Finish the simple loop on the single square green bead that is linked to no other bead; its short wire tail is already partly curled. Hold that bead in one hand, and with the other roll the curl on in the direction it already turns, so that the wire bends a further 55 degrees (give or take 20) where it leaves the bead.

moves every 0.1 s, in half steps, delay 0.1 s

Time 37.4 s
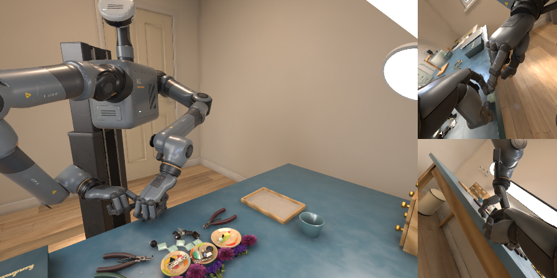C514 R439593388549583473582445482000t536577595i529609621m506540565r487538560e391502346 L460590385500600500558501582006t517470607i525441608m506456570r487459562e492515486

R503506499
R505512498
R505512498
R500510500
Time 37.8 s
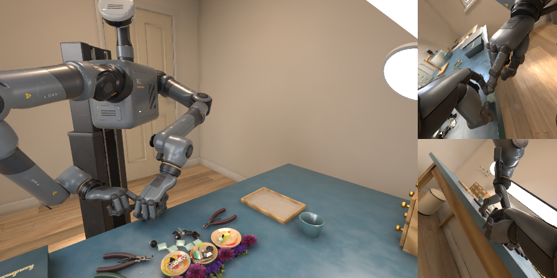C514 R439594388549583473582445482000t536577595i530610620m506540565r487538560e391503346 L460590385500600500558501582006t517470607i525441608m506456570r487459562e492515486

R496508500
R496508500
Ri500499501
hold
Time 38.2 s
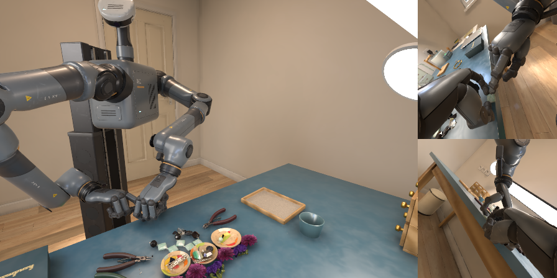C514 R439596388549583473582445482000t536577595i530612620m506540565r487538560e391504347 L460590385500600500558501582006t517470607i525441608m506456570r487459562e492515486

hold
Ri500496502
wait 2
R498504499
R498506499
R498506499
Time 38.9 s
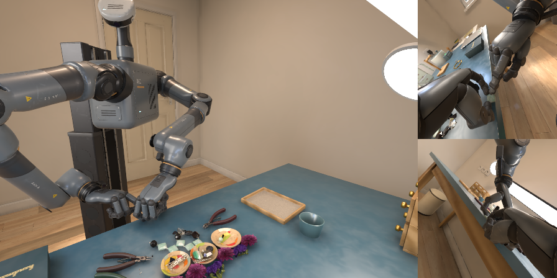C514 R439596388550582473581445482000t536577595i530613620m506540565r487538560e391505347 L460590385500600499558501582006t517470607i525441608m506456570r487459562e492515486

R498508499
R498508499i499494502
R498508499
Ri499492503
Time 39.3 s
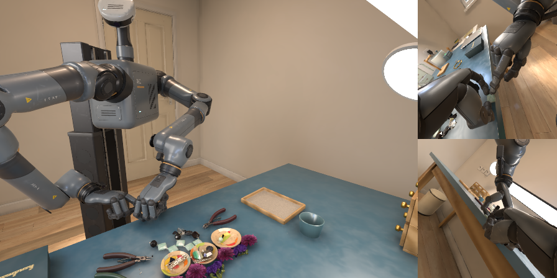C514 R438596388550582473581444481000t536577595i530615619m506540565r487538560e390506347 L460590385500600499558501582006t517470607i525441608m506456570r487459562e492515486

R498506499i499489504
hold
Ri499488504
Ri499487504
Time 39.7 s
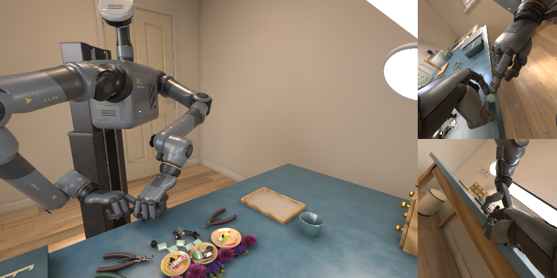C514 R438596388550582473581444481000t536577595i530614619m506540565r487538560e390506347 L460590385500600499558501582006t517470607i525441608m506456570r487459562e492515486

Ri499488504
Ri499492502
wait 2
R501502498i499492503
R499498497
